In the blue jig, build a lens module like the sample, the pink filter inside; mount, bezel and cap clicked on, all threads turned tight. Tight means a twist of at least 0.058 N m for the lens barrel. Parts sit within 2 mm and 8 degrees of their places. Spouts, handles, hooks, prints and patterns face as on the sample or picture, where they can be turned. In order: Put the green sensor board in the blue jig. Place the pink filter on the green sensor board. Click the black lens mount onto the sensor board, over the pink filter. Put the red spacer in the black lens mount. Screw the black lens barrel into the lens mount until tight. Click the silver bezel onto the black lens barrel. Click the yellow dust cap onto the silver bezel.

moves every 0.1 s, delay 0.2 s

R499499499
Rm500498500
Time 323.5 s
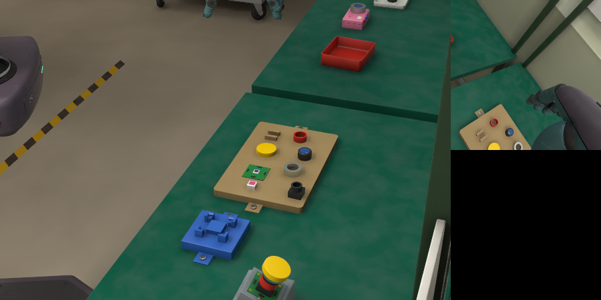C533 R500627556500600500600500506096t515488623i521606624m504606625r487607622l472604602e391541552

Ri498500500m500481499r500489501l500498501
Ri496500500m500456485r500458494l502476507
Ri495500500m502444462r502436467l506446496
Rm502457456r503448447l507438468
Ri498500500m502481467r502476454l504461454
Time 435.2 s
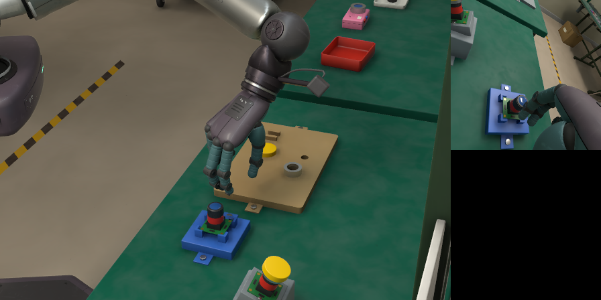C533 R499675498500600500427500432043t515518624i524576626m506575625r490540566l478539559e459605583

R516504523500479500500
R516505523500479500500
R516505522500478499500
R516504522500478499500
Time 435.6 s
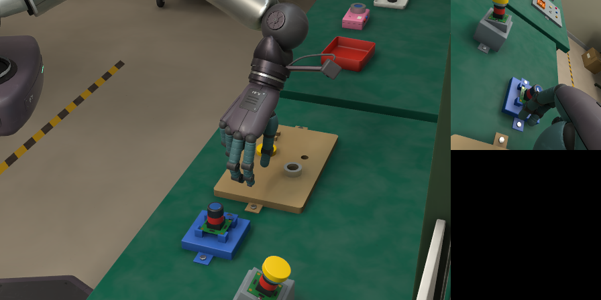C533 R505676506500600500447500415043t515518624i524576626m506575625r490540566l478539559e455604591

R516505522500479499500
R516506522500479500500
R516506521500479500500
R514506519500479500500
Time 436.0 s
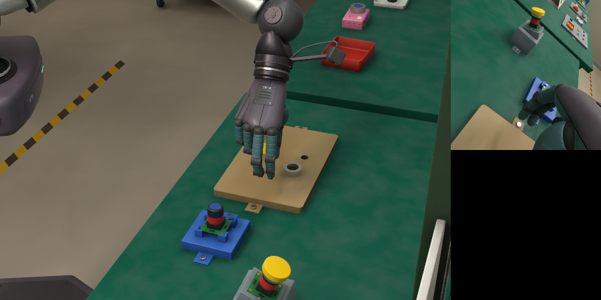C533 R512678514500600500472500404043t515518624i524576626m506575625r490540566l478539559e451602597

R512506517500479500500e491496509
R510505514500478499500e492494507
R509505513500478499500
R507505510500479500500
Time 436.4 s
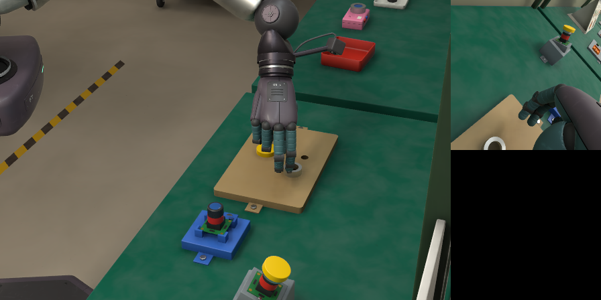C533 R518680521500600500498500400043t515518624i524576626m506575625r490540566l478539559e448600600

R505505507500479500500
R503505504500479500500
R501504501500483499500
R500501500500490499500
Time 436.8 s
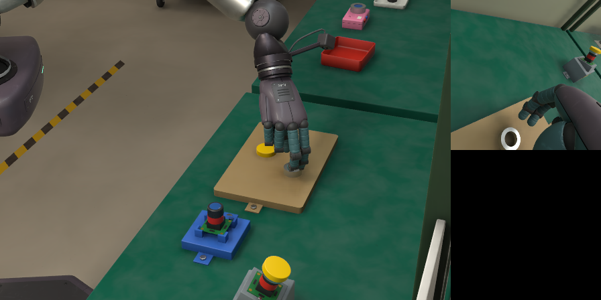C533 R521683526500600500526500403043t515518624i524576626m506575625r490540566l478539559e446596601

hold
R499500499500499500500
R499500499
hold
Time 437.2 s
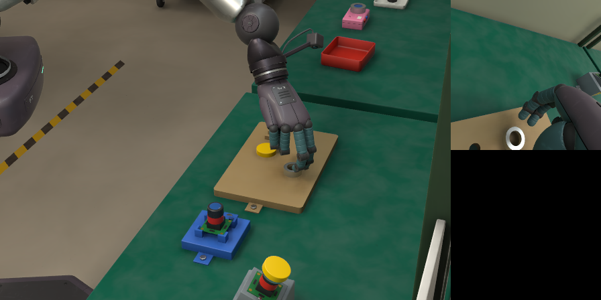C533 R522683526500600500540500409043t515518624i524576626m506575625r490540566l478539559e445592599

R499501499
R499504499
R499507499
R499509499
R499509499
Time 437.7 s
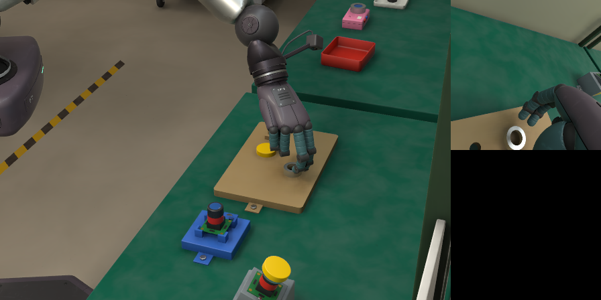C533 R522685526500600500541500409043t515518624i524576626m506575625r490540566l478539559e445592599

R499507499
R499505499
R499504499
R499503499
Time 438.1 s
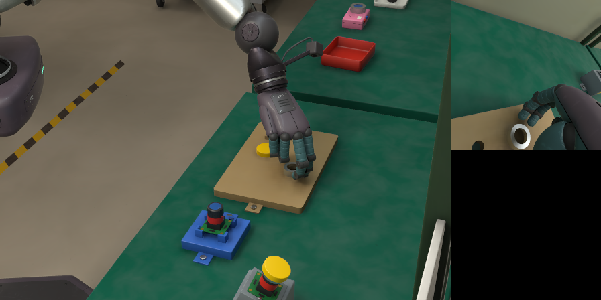C533 R522688526500600500541500409043t515518624i524576626m506575625r490540566l478539559e446594599

hold
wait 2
Rt500505500i500494500m500495500
hold
Ri500494500m500495500
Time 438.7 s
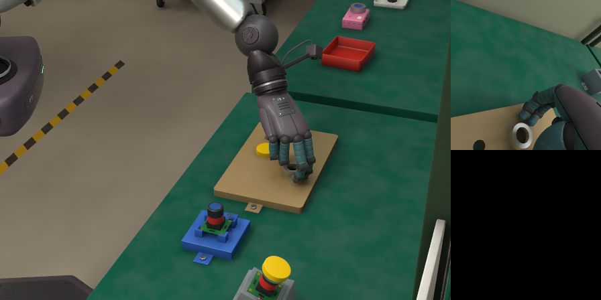C533 R522689526500600500541500409043t515518624i524576626m506575625r490540566l478539559e447595599

Rt500504500i500493500m500495500
Rt500504500i500494500m500495500
Rt500504500i500493500m500495500
Rt500499500i500498499m500495500
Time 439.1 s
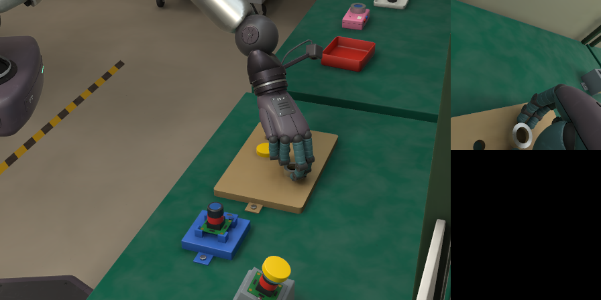C533 R522689526500600500541500409031t515523624i524569626m506570625r490540566l478539559e447595599

Rm500494500
Rt501507499i499495499m500498499
Rt501515497i499492499m500497498r500501498l501501498
Ri499493499m500498498r500500497
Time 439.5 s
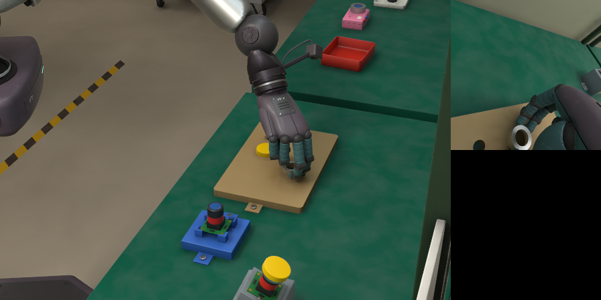C533 R522689526500600500541500409027t515522625i524565625m506564626r490540566l478539559e447595599

Ri499493498l501501497
R499497499m500496498r500500497
R499493499r500500497l500500498
R497488496500499500500t502513497l500500498
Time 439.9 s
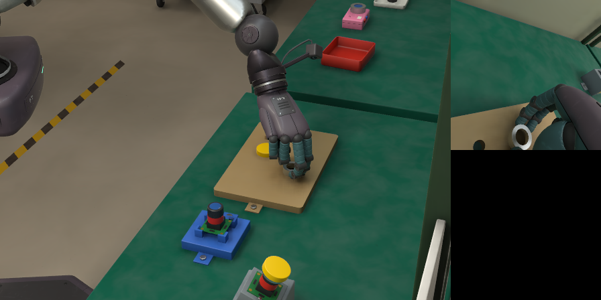C533 R522689526500600500541499409025t514525624i524564626m506565625r490540563l479540557e447595599

R492485490500496500500i499492498r500500497l500500498
R486482480500493500500l500501498
R478481470501490500500t502514497r500501497l500501498
R472481462501487500500i498491497l500501498
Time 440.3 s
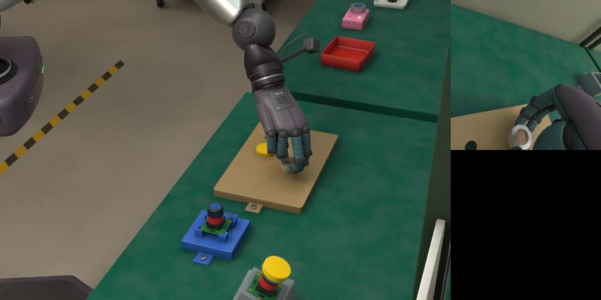C533 R520685524500600499543499410024t514525624i524564626m506565625r490540560l479540554e446592598

R468483458500485500500m500495499r500501498l500501498
R467484455500483500500
R466486455500482500500t503516496i498490497m500494498r500501499
R467487456500483500500
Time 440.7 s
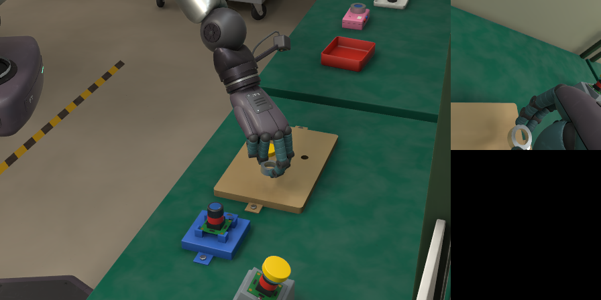C533 R510678511500600500557500418024t514525624i524564626m506565625r490541557l478542552e442575584

R469489460500484500500r499501499
R472490463500485500500r499501499
R474493465500486500500
R476495467500487499500
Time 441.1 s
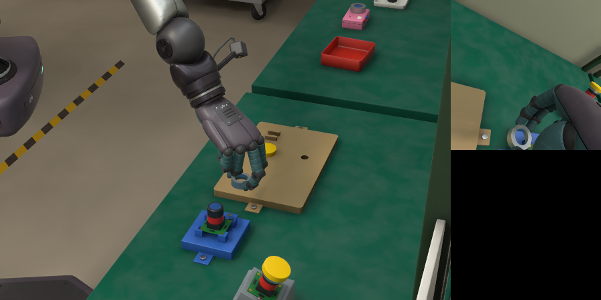C533 R498674497499600500573500432024t515525624i524564626m506564625r490542556l478542551e433559556

R480500475500490500500
R486502482500493499500
R493503492501496500500
hold
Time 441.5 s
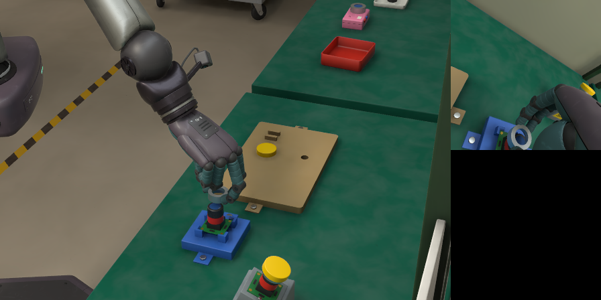C533 R489673486500600499583500444024t515525624i524564626m506564625r490542556l478542551e420553532

hold
R498500500500500500500
hold
hold
hold
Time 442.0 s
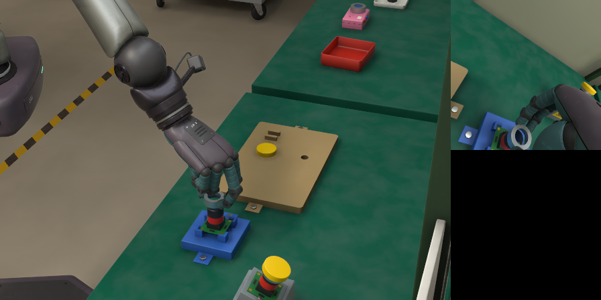C533 R488674485500600500584500446024t515525624i524564626m506564625r490542556l478542551e417554527

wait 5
R500500499500500498500
R500502498501500497500t501516496m500496499r500501500
R500504498501500497500
R499505499
R499505500
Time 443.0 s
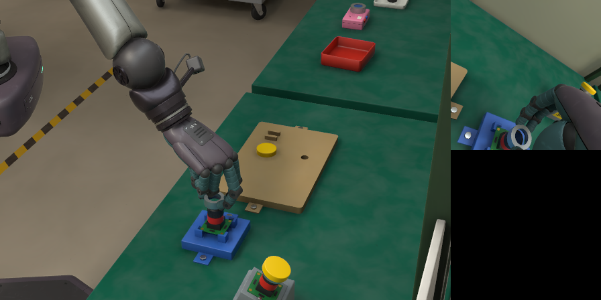C533 R488675485501600500584499446024t515525624i524564626m506564625r490542556l478542551e416554525

R499505501
R499504500
hold
R499501500
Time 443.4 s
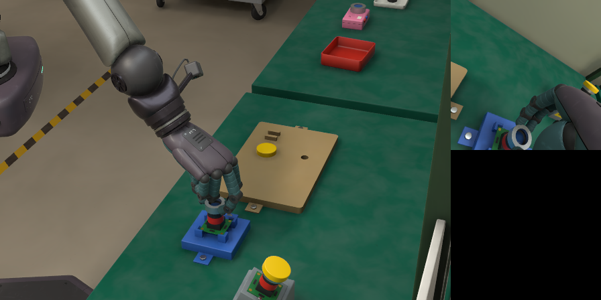C533 R489676484503600501584498446024t514525624i524564626m507565626r490543556l478542551e416555522

Rt503516496m499495498
hold
hold
hold
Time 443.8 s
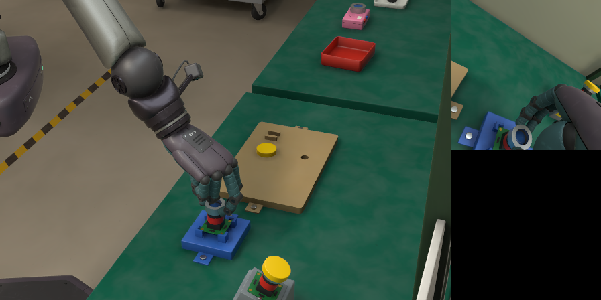C533 R489677484503600501584498446024t514525624i524564626m506564625r490543556l478542551e416555522

R499502500
R499503500
R498504500
R498504500
hold
R498504500
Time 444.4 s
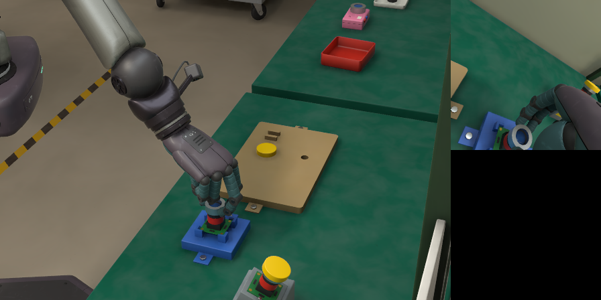C533 R489677484503600501584498446024t515525624i524564626m506564625r490543556l478542551e416555522

hold
R499503500
R499501500i498489496
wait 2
R499501500t502512497i499492497m500497499
R499500500t501504500i500497500m500499500
Rt500499500i500501500m500501500
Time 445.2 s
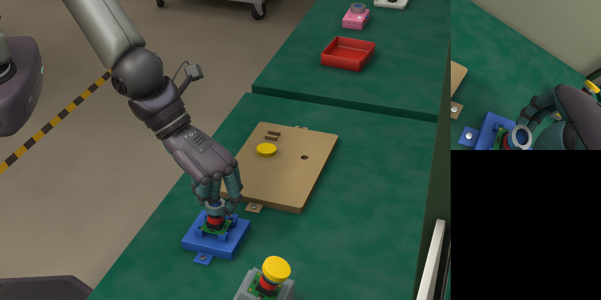C533 R489677484503600501584498446025t515524625i524564626m506564625r490543556l478542551e416555522

Rt500497500i500503500m500503500
R499498500t500496500i500505500m500505500
R499496500
R499492500t500498500i500505500m500504500r500499501l500499501
R499490501t500501500r500500503l500500503
R499491501r500498506l501498505
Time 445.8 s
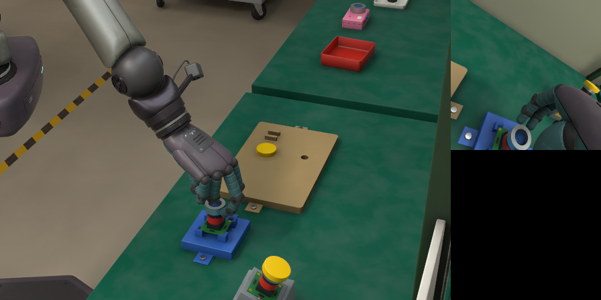C533 R489676484503600501584498446034t515520625i524569626m506569625r490543556l478542551e416555522

R499493501r500499503l500499503
Rt500501500m501501500r500497504l501498505
R499497500r500498504
Rl501499503
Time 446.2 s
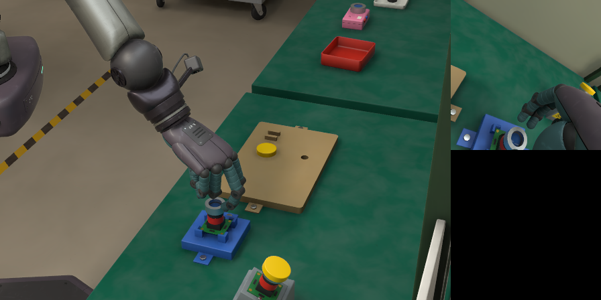C533 R489674484503600501584498446035t515521625i524572625m506571625r490541561l478540556e415554524

hold
Rr500501501l500500501
Rt500507500i500494500m500494500r500501501
Rt500513500i500488500m500488500r500501501
R499500501499500501500i500488500m500488500
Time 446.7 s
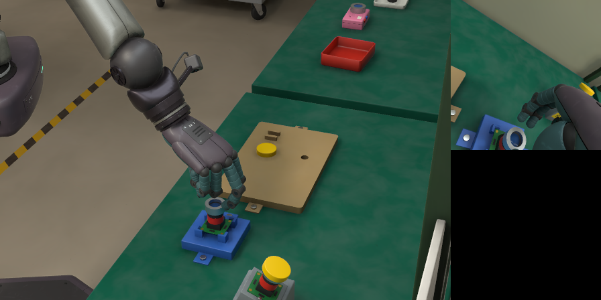C533 R489673484503600501584498446035t515522625i524572625m507572625r490540565l478539559e415554524

R499500501499500502500t501511497i499495498m499495498l501500499
R499499502499500502500t500503500i500497500m500497500l501500500
R498499501t501512496i499493498m499494498r500500499l501500499
R497500501t502523490i498486496m499487495r500500497l500500498
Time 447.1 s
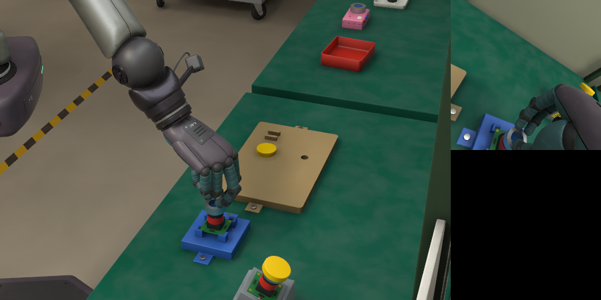C533 R489674484501600500584499446009t515536624i524560625m506560624r490540566l479539559e416554525

Rt500498500i500501500m500501500r500500501l500500501
R498500502t499490503i501505501m501504502l500500501
Ri501504502r500500502
R499501501
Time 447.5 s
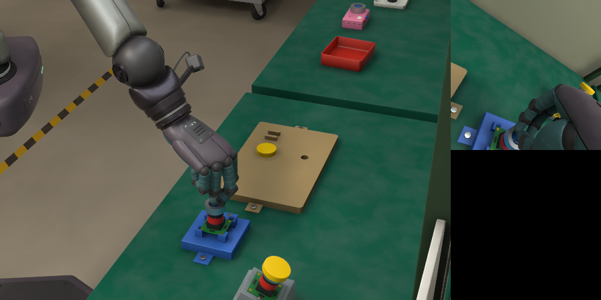C533 R488674485501600500584499446000t516543621i523556624m506555623r490540565l479539559e416553527

R499503500
R498504500
R498505501
R497506501500500501500
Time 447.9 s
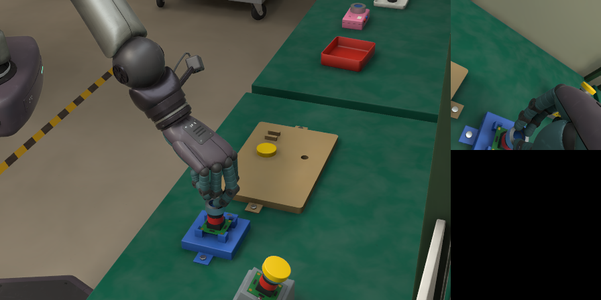C533 R488674485501600500584499446008t515535624i524558626m507558625r490540566l479539560e416554526

R497508501i499501500
R496509501
R496510501i499502500m500501501
Ri500502500
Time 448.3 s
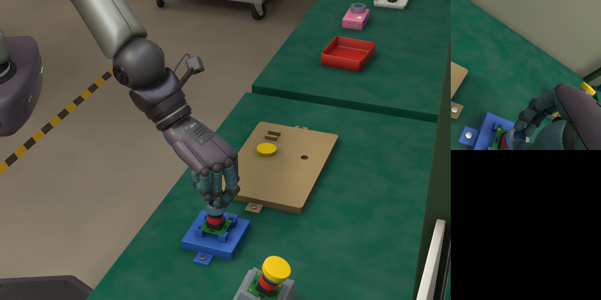C533 R488674485501600499584499446008t515535624i524558625m506558625r490540566l479539560e417554526

R496510501
Rt501501500
R496508501t501507499i500498500m500498500r500500499l500500499
R497506501t502514496i499495499m500495498r500500497l500500497
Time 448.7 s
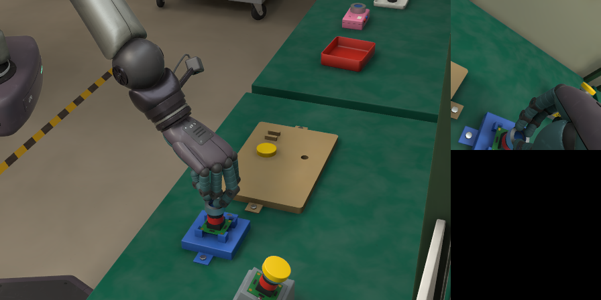C533 R488675485501600499584498446008t515535624i523558624m506557624r490540566l479539560e417554526

R497503500t502518494i499493498m499493497l501500497
R498500500t501514495i499494498m499494498r500500497
R499498499t501508497i500497499m499500500r500500497l501501497
R500496499t500502499i500501501m500504502
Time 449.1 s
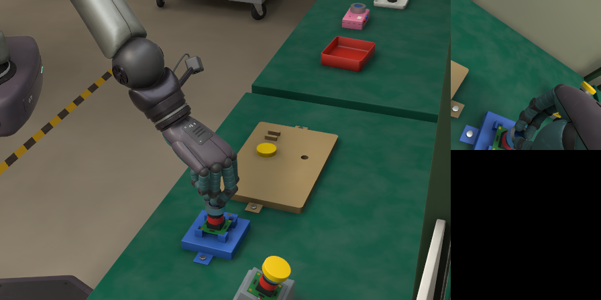C533 R488675485501600500584499446001t515538624i523556624m506552622r490540563l479539557e417554527

R500496499t500498501i500503501r500500497
Ri500501501m501503501l500501498
R499498500t499493502i501503501m501504501r500500503l500499503
Rl500499503
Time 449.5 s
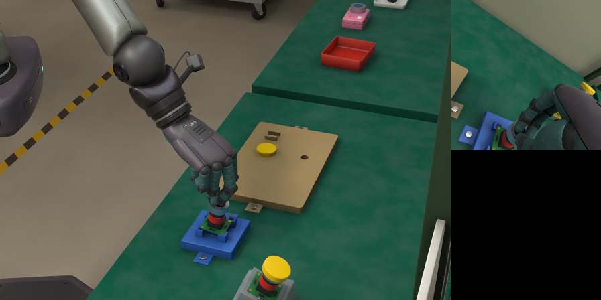C533 R488673485500600500584500446000t516541623i523556624m506555624r490540560l479540554e416553527

Rr500500504
Rm500501501r500500502l500500502
Rr500500502l500500502
hold
Rr500500502l500500502
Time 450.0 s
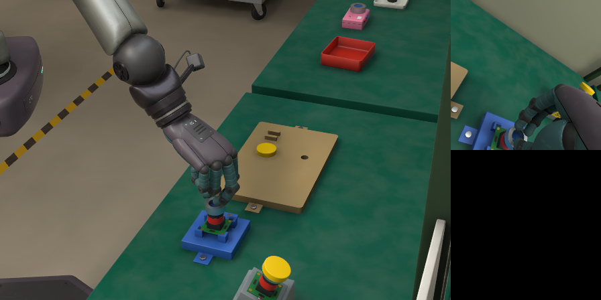C533 R488673485500600500584500446009t515535624i524559625m506559625r490540564l479539558e416553527

R499500500
hold
R499501500
R499501500
R499502500
R498503500
R498504501
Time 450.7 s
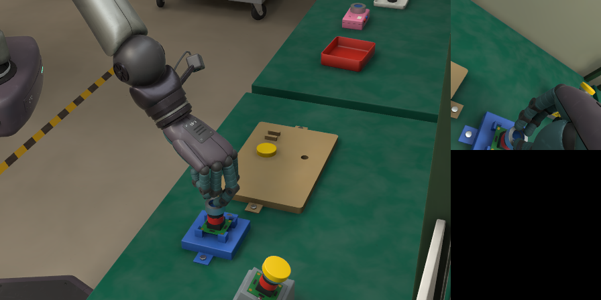C533 R488674485500600500584500446009t515535624i524559625m506559626r490540566l478539560e417553527

R498505501
R497507501
R497509501
R496511502
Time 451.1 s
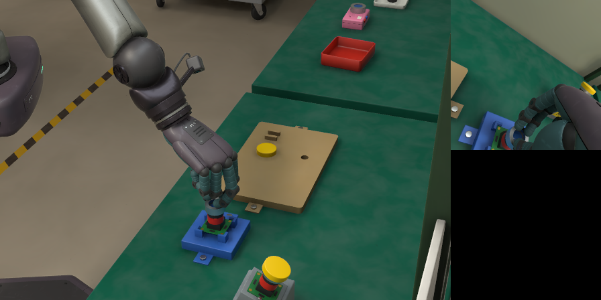C533 R488674485500600499584499446008t515535624i524558625m506559625r490540566l478539560e417554527

R496511502
R496512502t501500500
Ri500502501m500501501
R496511502
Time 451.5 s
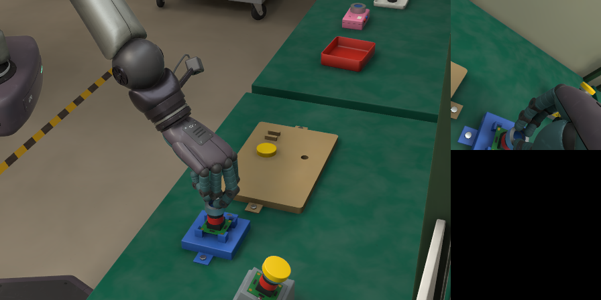C533 R488675485501600499584498446008t515535624i524558625m506558625r490540566l478539560e417554526

R497509502
R497506501t501499501m500501501
R498503501
R498500501i500502501m500502501
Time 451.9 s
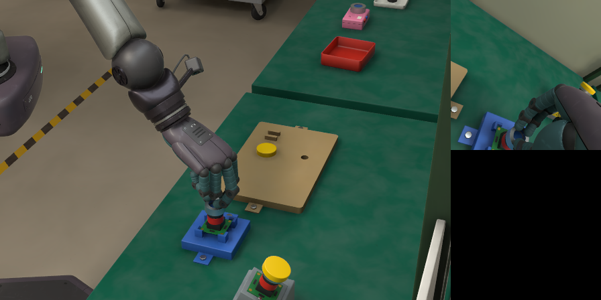C533 R488675485501600499584498446008t515535624i524558625m506558625r490540566l478539560e417554526

R498498501
R499497500i500502501
R499496500m500500501
Rm500499500
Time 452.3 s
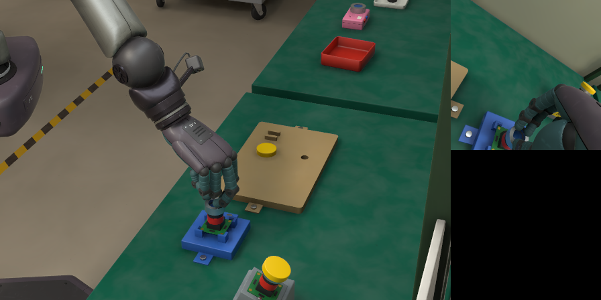C533 R488674485500600500584500446010t515534625i524559626m506559626r490540566l478539560e416553527

R499497500i500499499
Rm500499499
Ri500499499
hold
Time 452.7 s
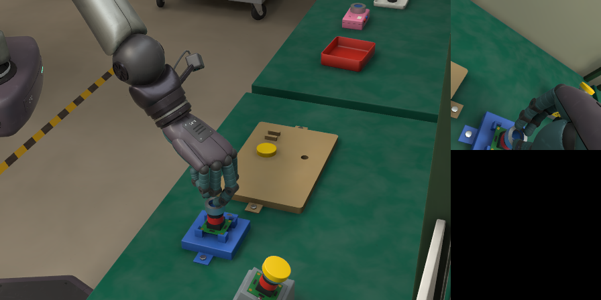C533 R488673485500600500584500446011t515534625i524560626m506559626r490540566l478539560e416553527

hold
R499500500
R499501500
hold
R499501500
R499501500
R499502500
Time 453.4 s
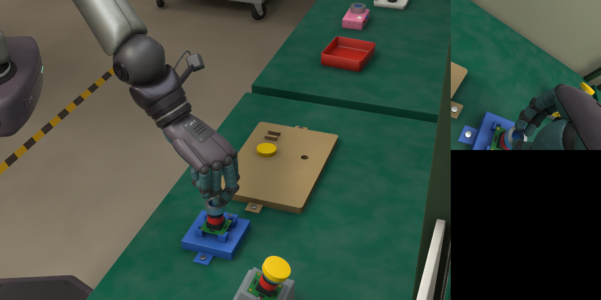C533 R488673485500600500584500446010t515534625i524559625m506559625r490540566l478539560e416553527

R498503501
R498504501
R498506501
R497508501
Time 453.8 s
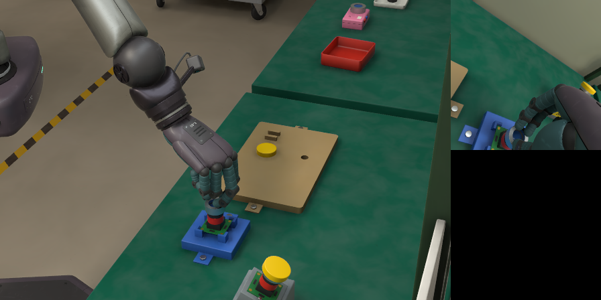C533 R488674485500600500584500446010t515534625i524559625m506558625r490540566l478539560e417554527

R497510502
R496512502t499501499i500500501m500501501
R496513502
R496513502m500502501
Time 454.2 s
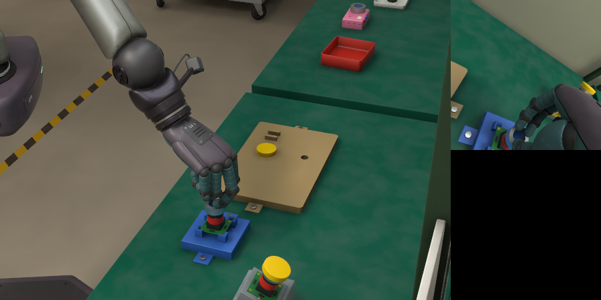C533 R488675485501600499584499446009t515534625i524558625m506558625r490540566l478539560e417554526

R496513502
Rt499502500i501501501
R496510502
R497508501
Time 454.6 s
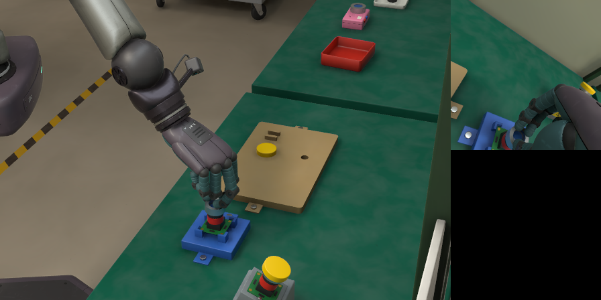C533 R488675485502600499584498446009t515534624i523558625m506558625r490540566l478539560e417554526

R498504501
R499501501i500501500m500501501
R499499501
R499497500i500502500
